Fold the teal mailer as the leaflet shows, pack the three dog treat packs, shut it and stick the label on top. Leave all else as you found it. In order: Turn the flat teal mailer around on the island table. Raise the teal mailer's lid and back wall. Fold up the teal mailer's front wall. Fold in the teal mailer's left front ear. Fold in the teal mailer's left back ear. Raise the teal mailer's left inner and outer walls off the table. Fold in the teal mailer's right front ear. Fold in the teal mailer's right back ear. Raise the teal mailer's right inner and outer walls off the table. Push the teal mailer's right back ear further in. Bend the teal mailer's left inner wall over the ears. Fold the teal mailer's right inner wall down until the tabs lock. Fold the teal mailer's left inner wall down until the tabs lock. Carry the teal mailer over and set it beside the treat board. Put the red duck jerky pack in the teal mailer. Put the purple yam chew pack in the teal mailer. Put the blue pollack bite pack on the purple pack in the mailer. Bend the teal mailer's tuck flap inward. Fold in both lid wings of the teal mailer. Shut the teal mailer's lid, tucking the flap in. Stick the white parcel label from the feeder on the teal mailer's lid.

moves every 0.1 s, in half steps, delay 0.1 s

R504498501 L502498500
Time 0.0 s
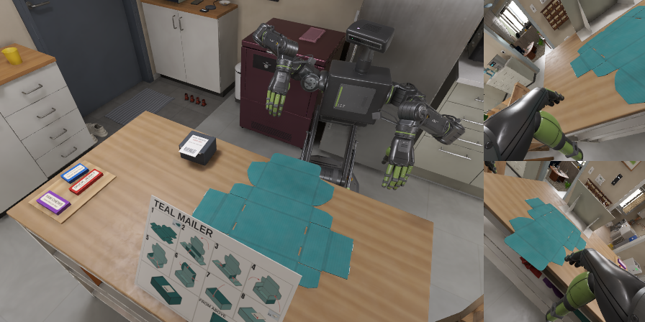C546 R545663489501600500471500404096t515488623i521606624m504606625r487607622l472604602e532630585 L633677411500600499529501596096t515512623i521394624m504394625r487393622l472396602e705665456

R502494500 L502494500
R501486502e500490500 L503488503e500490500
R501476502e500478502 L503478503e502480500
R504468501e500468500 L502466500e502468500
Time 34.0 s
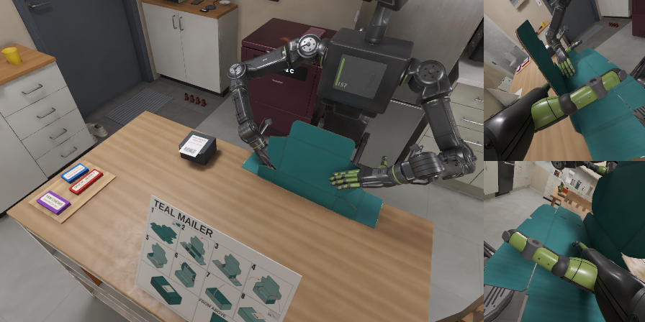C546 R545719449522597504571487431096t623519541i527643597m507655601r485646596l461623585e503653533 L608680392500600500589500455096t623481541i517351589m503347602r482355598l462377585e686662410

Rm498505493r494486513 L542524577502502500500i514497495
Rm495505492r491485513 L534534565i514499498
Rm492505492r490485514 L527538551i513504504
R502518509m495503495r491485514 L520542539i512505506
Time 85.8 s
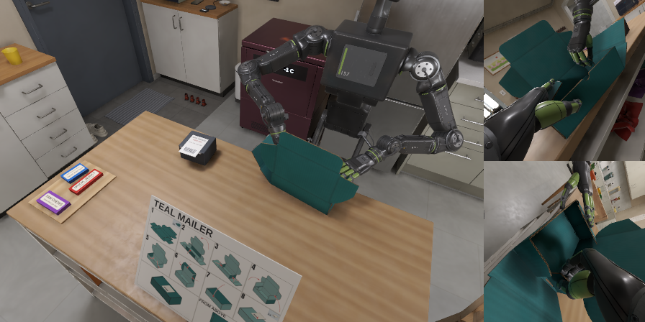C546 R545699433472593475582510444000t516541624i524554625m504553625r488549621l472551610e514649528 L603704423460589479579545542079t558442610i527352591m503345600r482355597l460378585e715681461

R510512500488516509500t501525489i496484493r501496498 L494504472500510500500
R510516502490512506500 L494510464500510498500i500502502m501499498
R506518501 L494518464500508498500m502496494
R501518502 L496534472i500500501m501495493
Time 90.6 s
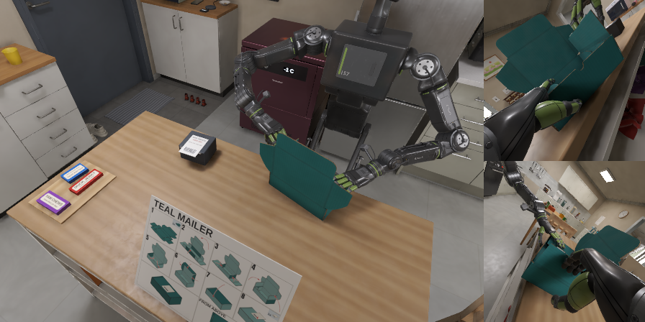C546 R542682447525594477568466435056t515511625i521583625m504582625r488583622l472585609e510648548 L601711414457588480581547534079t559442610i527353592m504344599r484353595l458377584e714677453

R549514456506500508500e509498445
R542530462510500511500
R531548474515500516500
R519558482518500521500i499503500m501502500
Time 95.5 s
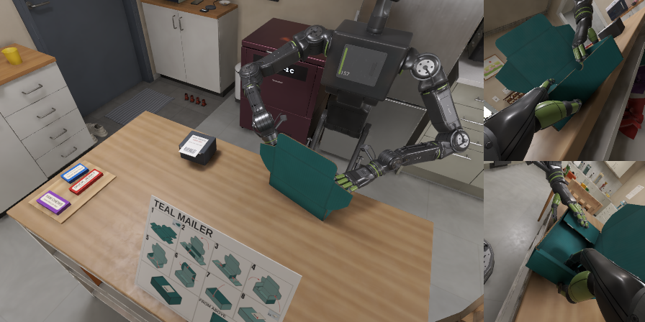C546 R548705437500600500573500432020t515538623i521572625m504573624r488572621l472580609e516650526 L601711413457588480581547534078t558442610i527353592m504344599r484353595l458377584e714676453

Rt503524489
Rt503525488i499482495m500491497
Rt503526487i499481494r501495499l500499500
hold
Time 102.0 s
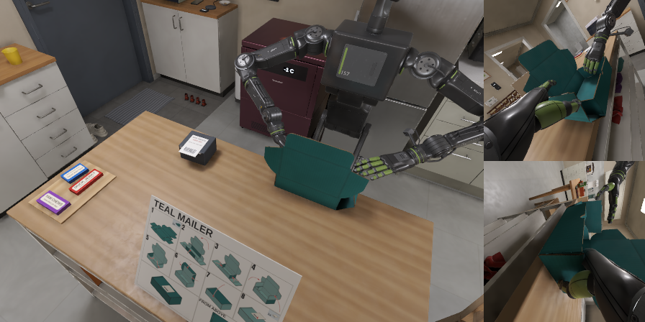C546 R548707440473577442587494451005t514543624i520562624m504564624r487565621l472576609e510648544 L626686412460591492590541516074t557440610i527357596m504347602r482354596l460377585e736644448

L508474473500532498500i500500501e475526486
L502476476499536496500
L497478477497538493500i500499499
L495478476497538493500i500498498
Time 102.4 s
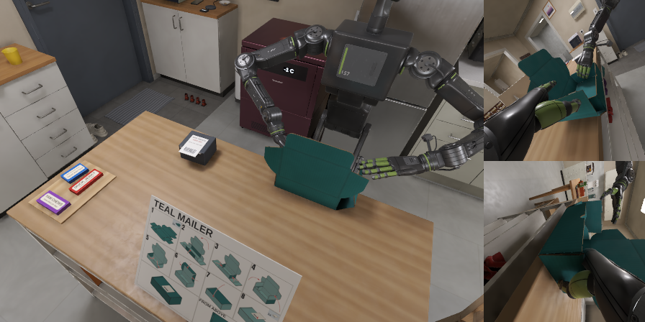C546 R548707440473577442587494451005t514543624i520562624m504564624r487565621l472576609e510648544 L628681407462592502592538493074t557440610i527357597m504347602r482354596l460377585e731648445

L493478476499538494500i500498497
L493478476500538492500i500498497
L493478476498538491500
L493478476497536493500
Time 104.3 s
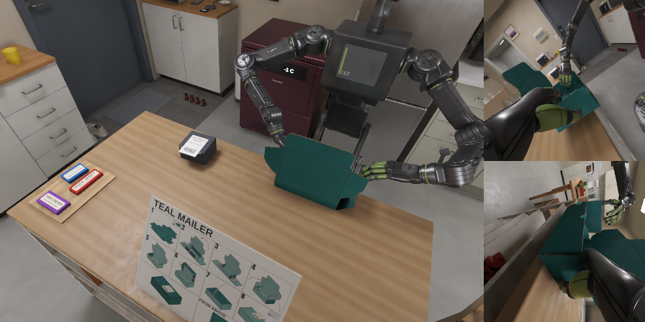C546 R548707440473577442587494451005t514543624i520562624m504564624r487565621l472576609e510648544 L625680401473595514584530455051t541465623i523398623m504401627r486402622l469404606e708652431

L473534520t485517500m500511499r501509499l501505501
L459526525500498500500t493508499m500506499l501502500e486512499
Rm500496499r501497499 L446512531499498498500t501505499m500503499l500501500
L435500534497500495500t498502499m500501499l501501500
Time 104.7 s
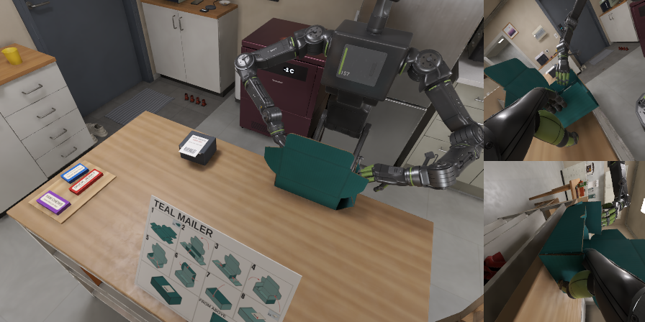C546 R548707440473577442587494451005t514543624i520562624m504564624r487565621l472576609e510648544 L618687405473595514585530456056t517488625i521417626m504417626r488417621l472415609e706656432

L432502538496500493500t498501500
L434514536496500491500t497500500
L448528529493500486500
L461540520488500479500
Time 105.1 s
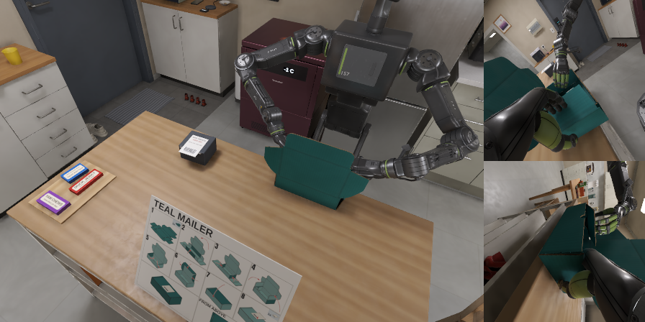C546 R548707440473577442587494451005t515543624i520562624m504563624r488565621l473576609e510648544 L603689412479597511586524455056t516489624i521418626m504418625r488417621l472415609e698658430

L476550505485500476500m500499501
L487554493487500476500
L496554491490500481500
L498548491493500488500
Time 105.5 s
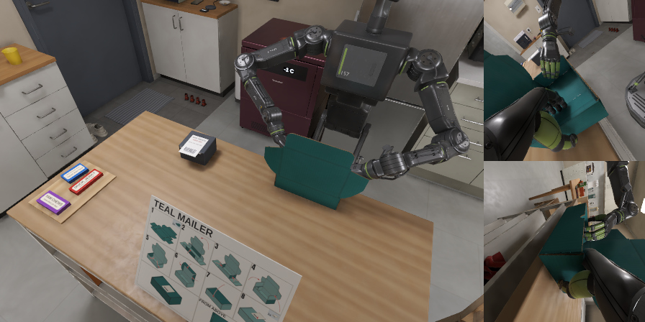C546 R548707440473577442587494451005t515543624i520562624m504564624r488565621l473576609e510648544 L599700413496600502589504454057t515489624i521417626m504417625r488417621l472415609e689658429

L501530496
L502510499
Li499501500
hold
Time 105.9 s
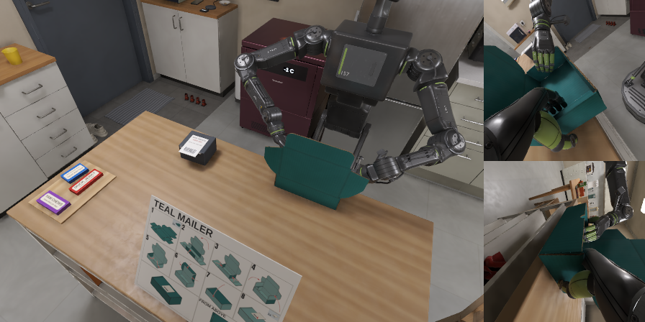C546 R548707440473577442587494451005t515543624i520562624m504563624r488565621l473576609e510648544 L599706412500600500589500454057t515489624i521417626m504417626r488417621l472415609e686660429

Lt500495500i499500500r500505500l500506500
hold
L500500500r500505500l500505500
Lt500496500i501500500r500499500l500506500
Lt500496500r500499500l500506500
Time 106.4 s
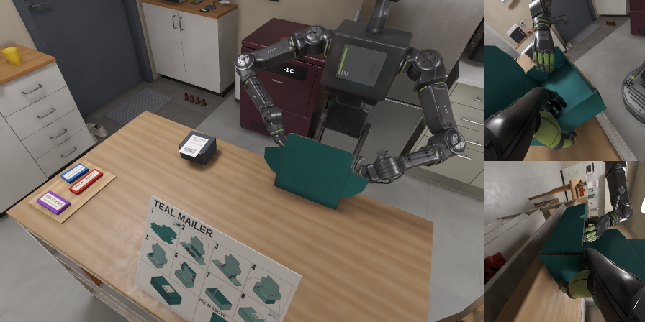C546 R548707440473577442587494451005t515543624i520562624m504564624r488565621l473576609e510648544 L599706412500600500589500454053t515484624i520416626m504417626r488421621l472421609e686660429

Ll500506500
Lt499496500l500505500
Lt499496500l500505500
Ll500505500
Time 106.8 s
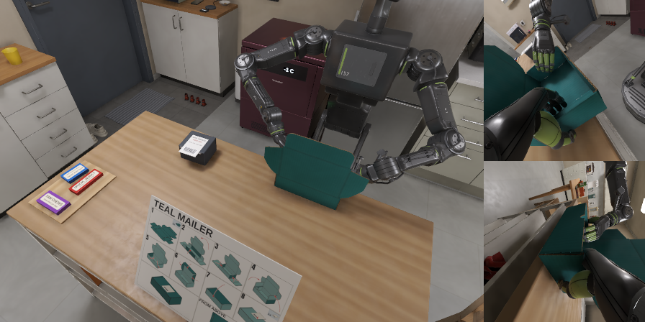C546 R548707440473577442587494451005t515543624i520562624m504563624r488565621l473576609e510648544 L599706411500600500589500454049t515481625i521416626m504417626r488420621l472428609e686660429

Lt500496500l501500500
Lt500496500l500499500
Lt500500499l500490500
Lt501494498i499504499m500503499r500501500l500492500
Lt501492498i499506500m500504499
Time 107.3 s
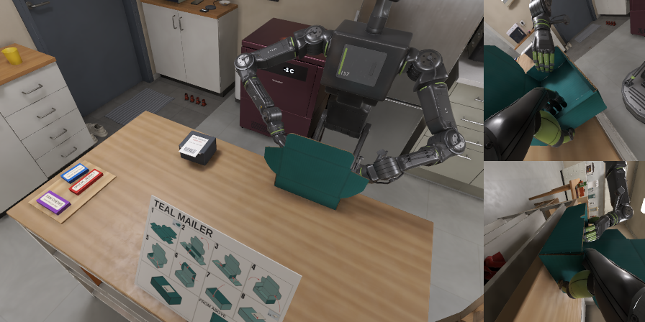C546 R548707440473577442587494451005t515543624i520562624m504563624r488565621l473576609e510648544 L599706411500600500589500454046t515477625i521416626m504417626r488419621l472427609e686660429

L500498502m500504499
Lt501492499i500504500r500501500
Lt500490499i500504500m500503500r500501500l500501500
L497498503t501489498i500505500m500503500
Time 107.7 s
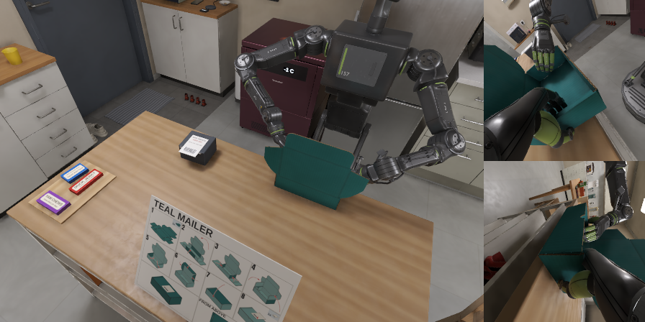C546 R548707440473577442587494451005t515543624i520562624m504563624r488565621l473576609e510648544 L599706411500600500589500454041t515475624i521420626m504419625r488420621l473421609e686660429

L497500503t501487497i500505500m500504500r500502500
L500500502t501485496i500506499m500504499l500501500
Lt501484496i500506499m500504499r500502500
L500500502t501483496i500506499r500502500
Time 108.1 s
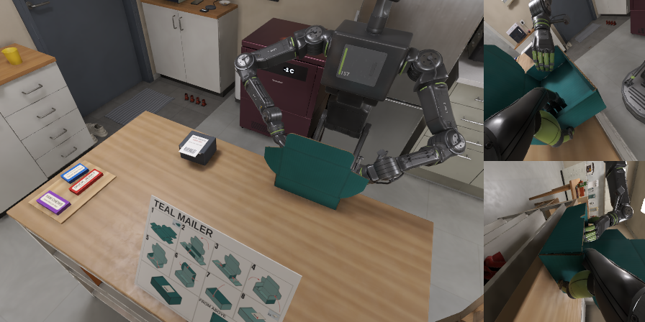C546 R548707440473577442587494451005t515543624i520562624m504563624r488565621l473576609e510648544 L599706411500600500589500454037t515474624i521422625m504422625r488422621l473422609e686660429

L501498502t501483495i500506499m500503500r500502500l500501500
L501498502t501482495i500506499m500504500r500502500
L500498502t501483495i500507499m500504500r500502500l500501500
L500498502t501483494i500507499m500504499r500502500l500501500
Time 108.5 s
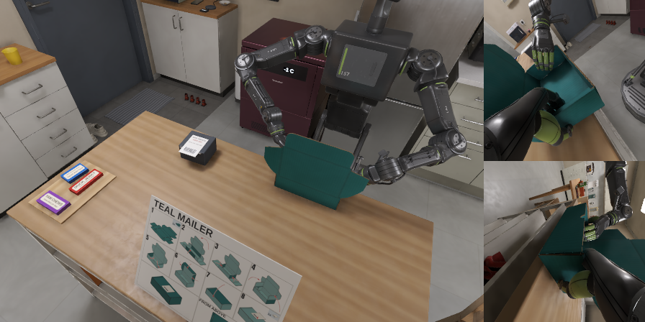C546 R548707440473577442587494451005t515543624i520562624m504563624r488565621l473576609e510648544 L600706411500600499589500454028t515469623i521426625m504425625r488424621l473423609e687660429

L500498502t502482494i500508499m500504499r500503500
Rt507516494i500496499m500495498r500497499 Lt502481494i500509499m500505499l500501500
L501500502r500503500l500501500
L502500500t502479493i500511498m500506499r500503500
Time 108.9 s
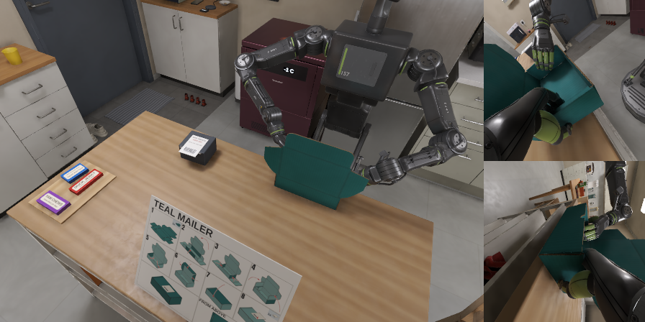C546 R548707440473577442587494451005t515543624i520562624m504563624r488565621l473576609e510648544 L601706410500600500589500454025t515466623i521427625m504427625r488427621l473424609e688660429

L502500500t502478491i500512497m500507498r500503499l500502500
L504500501t502478491i500513497m500508498r500504499
L504500499t502477491i499514497
L504500499t502476490m500508498l500502500
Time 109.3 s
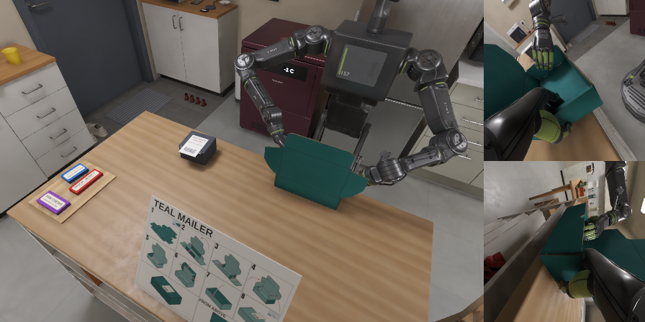C546 R548707440473577442587494451005t515543624i520562625m504563624r488565621l473576609e510648544 L601706410500600500589500454023t515465623i521428625m504427625r488428621l473426609e688660429

L507500497t502475489i499515496e503492497
Lt502475489i500516496m500509498r500504499
hold
Lt503474488i500517495m501510497r500504499l500502500
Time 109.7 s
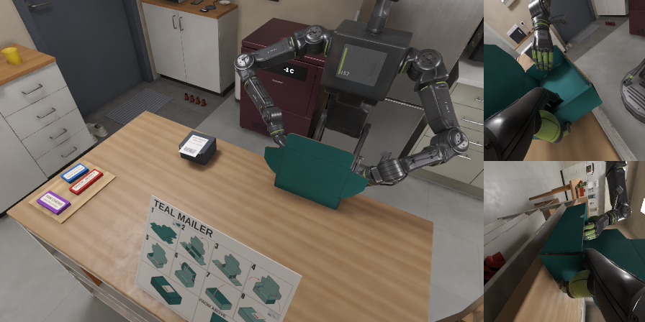C546 R548707440473577442587494451005t515543624i520562625m504563624r488565621l473576609e510648544 L602706410500600500589500453020t515463623i521428625m504428625r488429621l473428609e689659429

Lt503474487i499517495m501510497r500504499
hold
Lt503474487i499516496m500509498r500504500l500502500
Lt503474487i500516496
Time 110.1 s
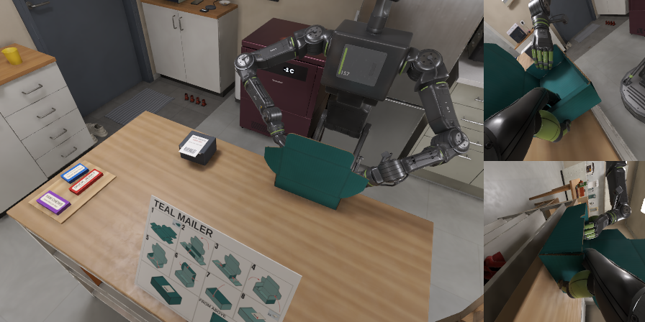C546 R548707440473577442587494451005t515543624i520562625m504563624r488565621l473576609e510648544 L602707410500600500589500454012t515459621i521433624m504432624r488432620l473429609e689659429

Lt504473486r500503500l500502500
Lt504472486i500515495m500507498r500503500l500502500
Lt504473486i499515495m500507498r500503500
Lt504472485i499516494r500503500l500502500
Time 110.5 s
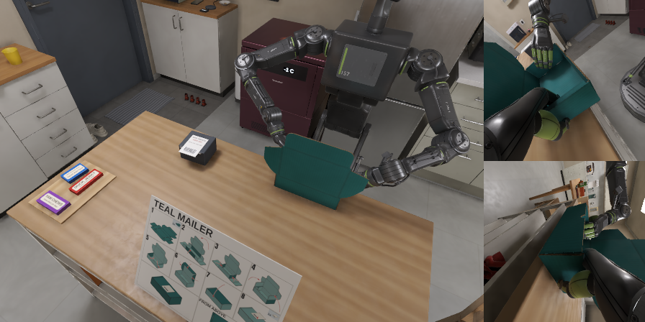C546 R548707440473577442587494451005t515543624i520562625m504563624r488565621l473576609e510648544 L603707409500600500589500454004t515455621i521437624m504436623r488435620l473431609e689659429

Lt504474486r500503499
L494496507490502508500t503480490i500512496m500505498
L494496509476502517500t502484493i500510497m500504499l500501500
L496496509468502521500t501487495i499508498m500503500r500502500
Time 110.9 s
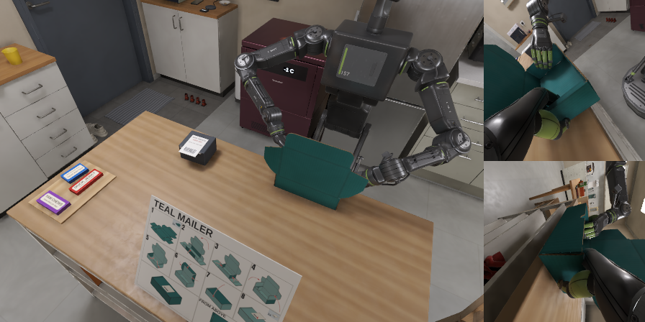C546 R548707440473577442587494451005t515543624i520562625m504563624r488565620l473576609e510648544 L603707409497600494589500454004t515456622i521437624m504437624r487437621l473433609e690659429

L496498507468502521500t501488495i499506498m500502499r500501500
L494498507470502522500t501489496i499505499m500501500
Rm501495498r500497499 L496500507468502521500t501489496i500504499
L496500507468502521500t501490496i500503499
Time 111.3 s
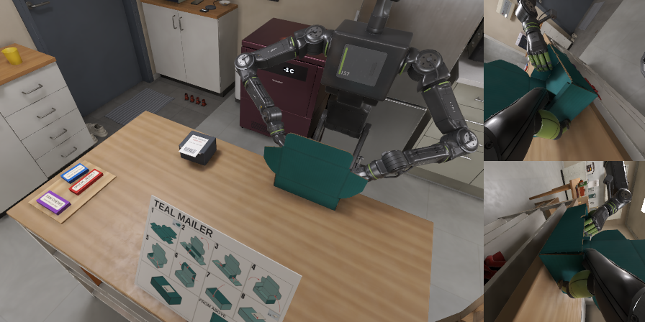C546 R548707440473577442587494451005t515542624i520562625m504563624r488564620l473576609e510648544 L602706409483595474588502453005t514458622i521438624m504437624r487437621l473434609e700661433

L497500505468502521500t501488496i500504499m500502500
L495500505468502521500t501489496
L495500505470502522500
Rm500496498 L495504505480502514500
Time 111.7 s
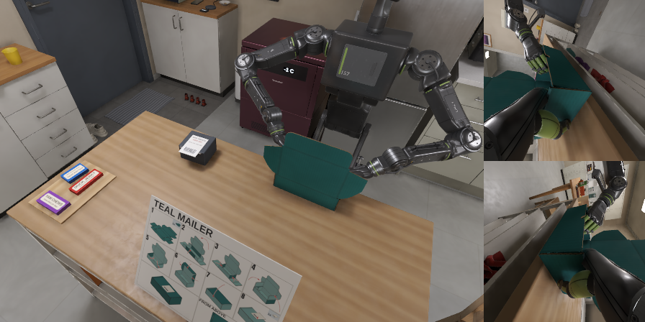C546 R548707440472577442587494451005t515542624i520562625m504563624r488564620l473576609e510648544 L602707408470583453587504451006t514458623i521438624m504437625r487437621l473434609e708664438

L497512505t500488496
L497518503t499487495
L497524503
Lt501485494
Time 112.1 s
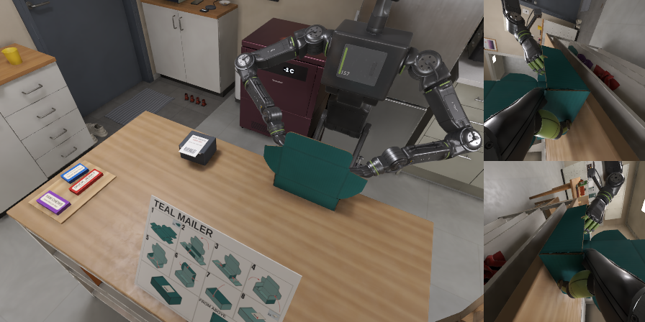C546 R548707440472577442587494451005t515542624i520562625m504563623r488564620l473576609e510648544 L601707408466577447587505451006t515459624i521439624m504438625r487437621l473434609e710665440

hold
hold
R506484501 L501490502t502484494i500503499m501501499
R513458499 L509460498t502483493i500504499
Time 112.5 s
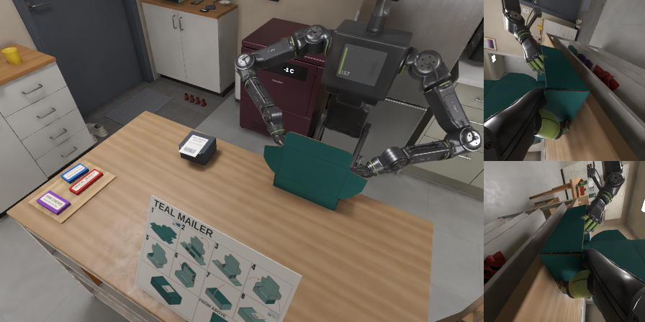C546 R548707440472577443587495451005t515542624i520562625m504563623r488564620l473576609e510648544 L602707408466578447587505451006t515459623i521439624m504438625r487437621l473434609e710665440

R529440488 L523440491i500506498m500503498
R547438484498500500500t505516494 L540436489
R555438482 L548440487497504503500m500503499
R555438482t504515494 L549444485
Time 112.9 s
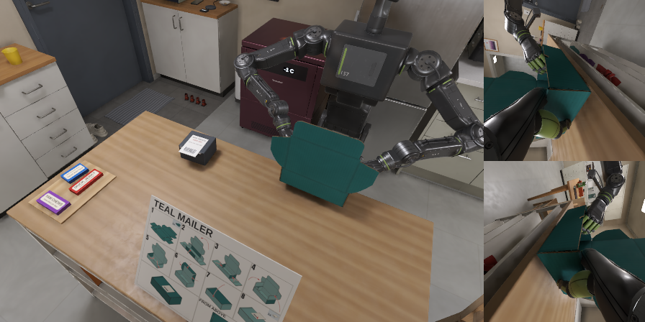C546 R554696437472577443587495451005t517542624i520562625m504563623r488564620l473576609e510647542 L608695405465577446587504450005t515458623i521439624m504438624r487437621l473434609e715659438

R554440480498502500500 L547442482
R552442479 L545444482
R554442480499502498500 L545444482501502502500
R549444483 L542448485
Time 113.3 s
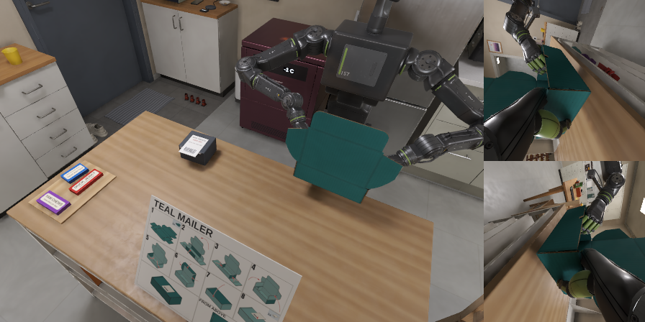C546 R564686434471577443586495450005t516543624i520562625m504563623r488564620l473576609e512647534 L617685401465576446586504450005t515458623i521439624m504438624r487437621l473434609e724649439

R533462491 L526464494
Rt503516494 L508484502500502500500
L497496505
R500496500
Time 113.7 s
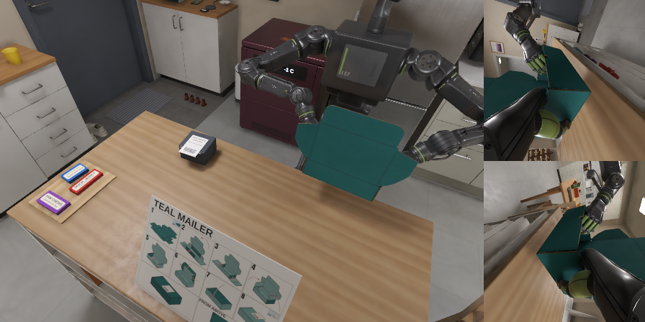C546 R571679431471577443586495449005t516542624i520562625m504563623r488564620l473576609e513646527 L624678398464576447586505449005t515458623i521439624m504438624r487437621l473434609e729644441

hold
B500498500
B500494501
B499490502
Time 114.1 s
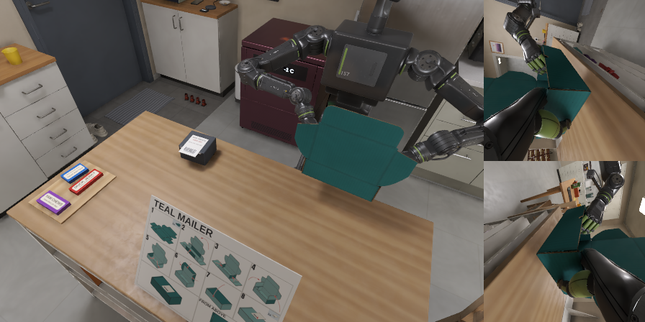C546 R570679431471577443586495449005t516542624i520562625m504563623r488564620l473576609e513646527 L623678398464577447586505449005t515458623i521439624m504438624r487437621l473434609e728644441

B499486503
B499482503
L494496507 B498479504
B498475505
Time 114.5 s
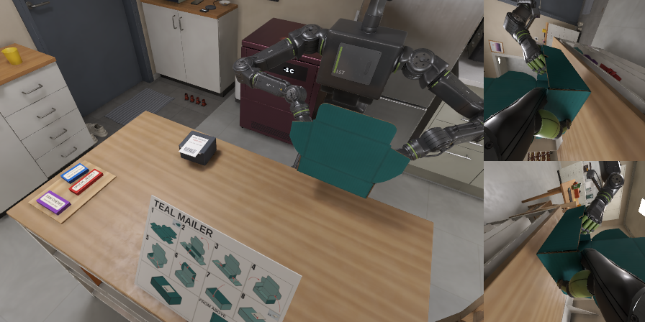C546 R565679435472577443587495450005t516542624i520562625m504563623r488564620l473576609e508646530 L619678402465576446586505450005t515458623i521439624m504438624r487437621l473434609e724644444

B498471505
Lm500502499 B498467506
B498464507
B498460508
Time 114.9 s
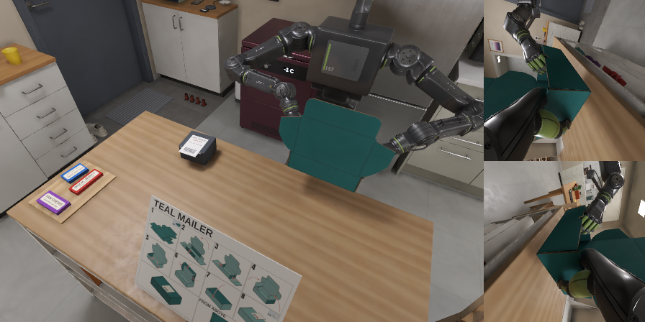C546 R556679441473577442587495452005t516542624i520562625m504563623r488564620l473576609e498646535 L610678409466576446587505451005t515458623i521439624m504438624r487437621l473434609e715644453

Lr501502500 B497457508
Rt503515494m500496499 B497454508
B497452509
B497448510
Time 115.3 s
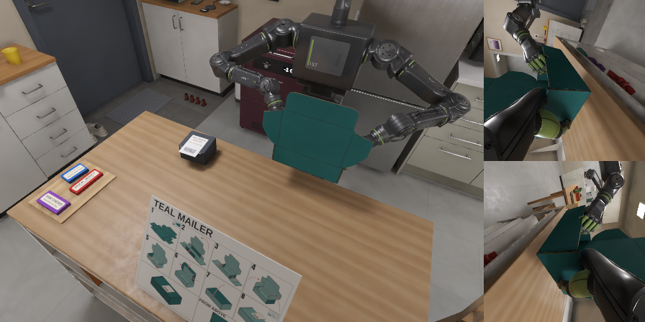C546 R542679449474577442589495454005t516542624i520562625m504563624r488564620l473576609e482646541 L597678419467576445588505453005t515458623i521439624m504438624r488437621l473434609e701644465

B496445511
B496443511
Rt502515494 B496441511
B497439511
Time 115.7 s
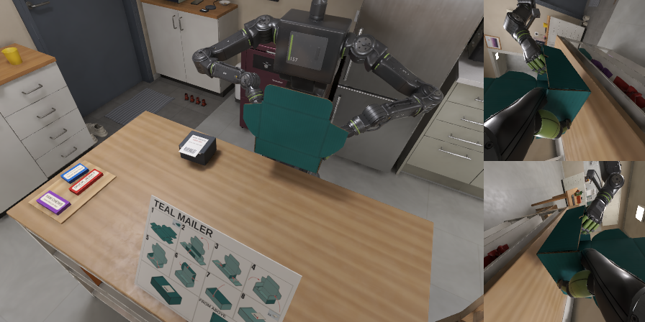C546 R525679460476577441590495457005t516542624i520562625m504563624r488564620l473576609e462646550 L580678431469576444590505457005t515458623i521439624m504438624r488437621l473434609e684644480

B496437512
B496434512
B496432513
Lt502484494m500502500 B496431513
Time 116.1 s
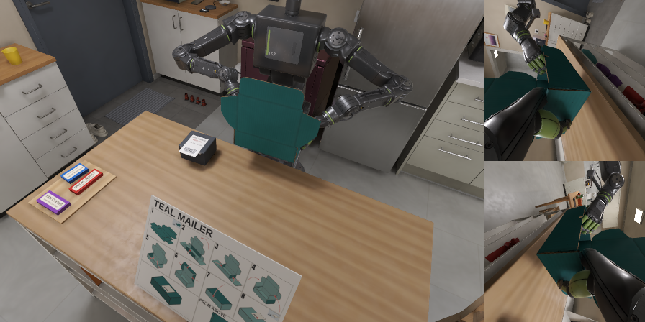C546 R504679471478577440592495460005t516542624i520562625m504563624r488564620l473576609e438646558 L560678444471577443591505460005t515458623i521439624m504438624r488437621l473434609e662644497

B496430513
B496430513
B496429514
Lr500502499 B496429514
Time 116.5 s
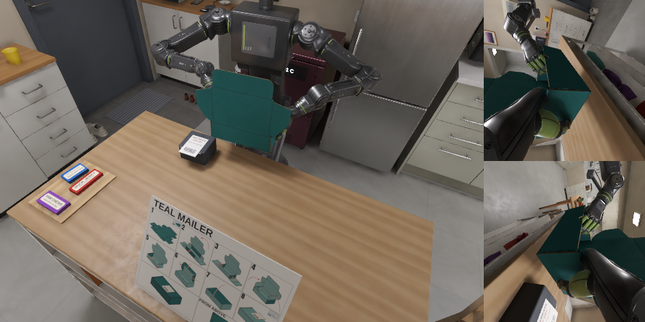C546 R480679482481577439593495464005t516542624i520562625m504563624r488564620l473576609e412646567 L538678458473576441593505464005t515458624i521439624m504438625r488437621l473434609e638644514

B496428513
B495428513
B495428514
B496428514
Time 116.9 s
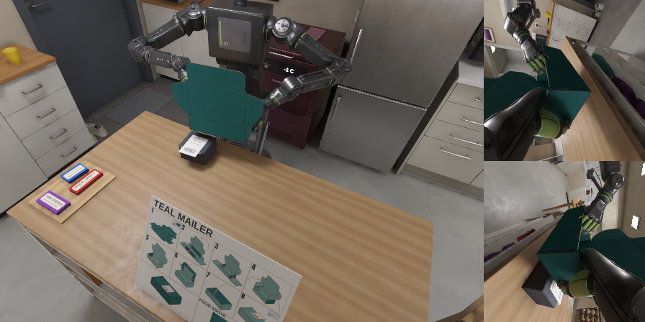C546 R456679493483577439595495468005t516542624i520562625m504563624r488564620l473576609e384646574 L514678471476577440594505467005t515458624i521439624m504438625r488437621l473434609e612644532

B496429513
B496430513
Lm500502499 B496432513
L499498504500502502500 B496431513
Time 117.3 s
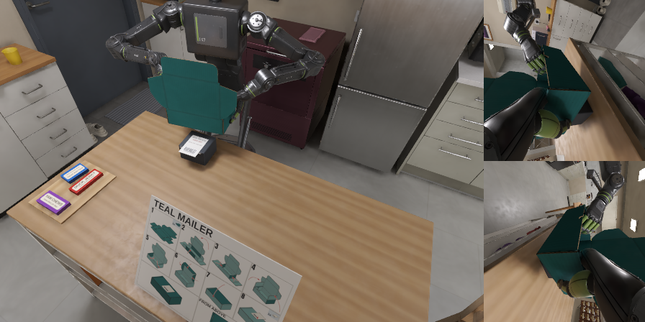C546 R431679502486577438596495472005t516542624i520562625m504563624r488564620l473576609e356646581 L491678483478577439596505471005t515458624i521439624m504438625r488437621l473434609e586644547

B496434513
Lr500501500 B496435512
B496437512
B496440511
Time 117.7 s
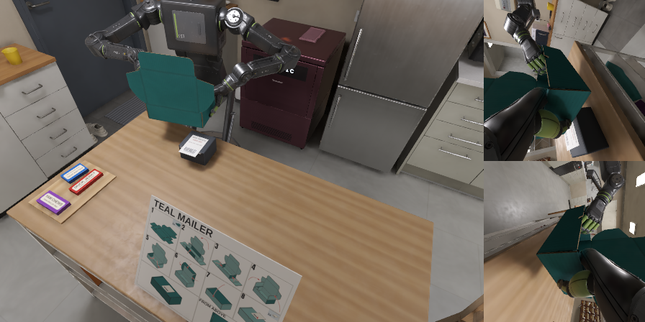C546 R408679510488577437597495476005t516542624i520562625m504563624r488564620l473576609e330646586 L468678493480576438597505475005t515458624i521439624m504438625r488437621l473434609e560644562

Lr500502499 B496442511
Rm500496498 B497444511
B497447510
B497449510
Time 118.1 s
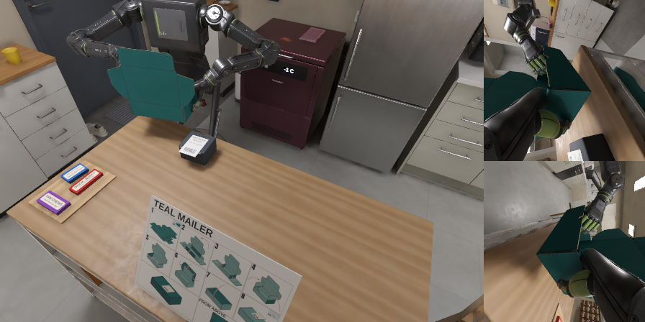C546 R388679516491577437598495479005t516542624i520562625m504563624r488564620l473576609e307646589 L449678502482576438597505478005t515458624i521439624m504438625r488437621l473434609e538644573

Lr500501500 B497453509
B497455508
B497459507
Rt502515494 Lr500502499 B498462507
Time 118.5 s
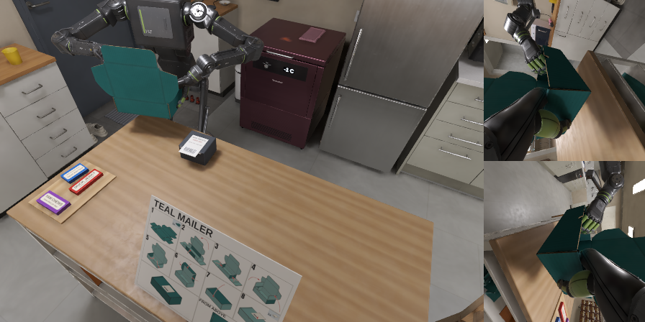C546 R371679521492577437598495481005t516542624i520562625m504563623r488564620l473576609e287646592 L432678508484576437598505481005t515458624i521439624m504438625r488437621l473434609e519644582

B498466507
B498470506
R506496501 Lr500501500 B498473505
B498476504
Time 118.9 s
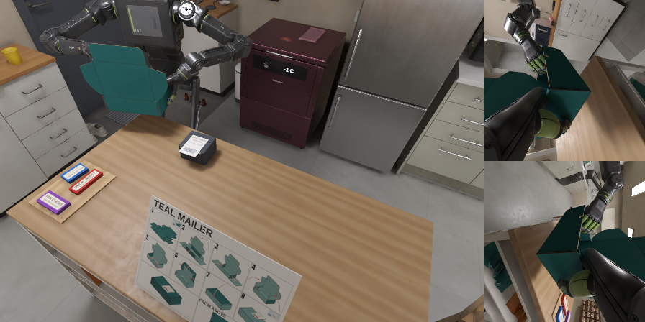C546 R359679524494577437598494483005t515543624i520562625m504563623r488564620l473576609e273646593 L421678512485576437598505482005t515458624i521439624m504438625r488437621l473434609e505644588

B499481504
Lr500502499 B499485503
B499488502
B499492502
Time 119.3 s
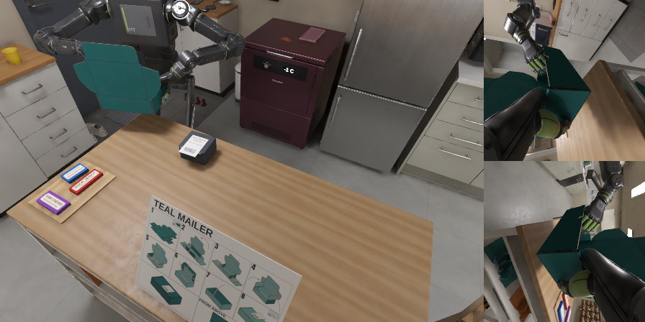C546 R352679525494577437599494484005t515542624i520562625m504563623r488564620l473576609e265646594 L414678514486576437599505483005t515458624i521439624m504438625r488437621l473434609e497644591

Lr500501500
B501498502
B503493506
Lr500502499 B505487513
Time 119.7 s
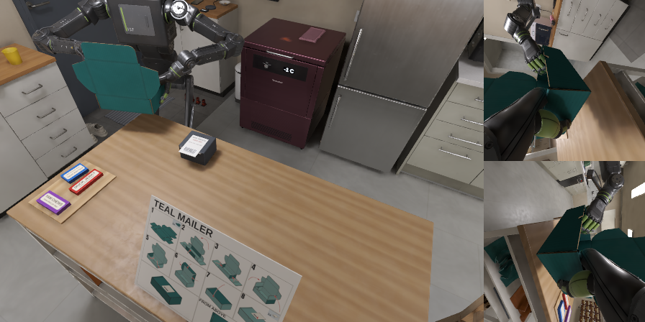C546 R352679525494577436599495485005t515542624i520562625m504563623r488564620l473576609e263646594 L414678514486576437599505484005t515458624i521439624m504438625r488437621l473434609e495644592

B508482520
B510476526
Lr500501500 B513470531
B515464537
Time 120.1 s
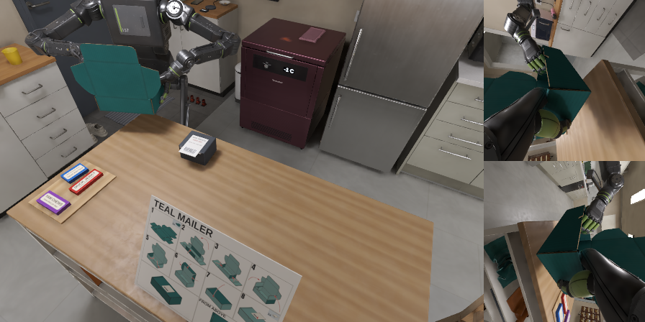C546 R351679521499577436599495491005t515542624i520562625m504563623r488564620l473576609e258646585 L413678515490576436599505491005t515458624i521439624m504438625r488437621l473434609e490645597

B518460542
Lr500502499 B520456547
B522452551
B523449556
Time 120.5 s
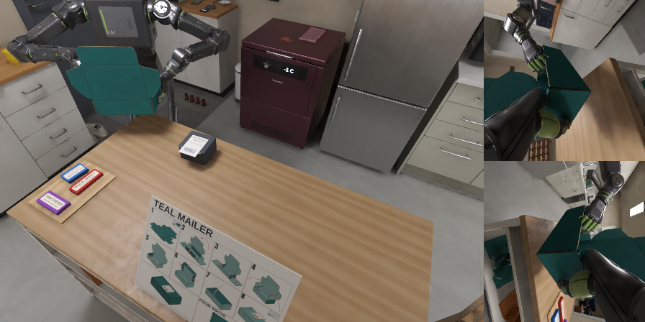C546 R348679513507577437600495505005t515542624i520562625m504563623r488564620l473576609e249646565 L411678515499576435600505504005t515458624i521439624m504438625r487437621l473434609e477645606

B525445560
B527442562
Rm500496499 B528439565
B530437568
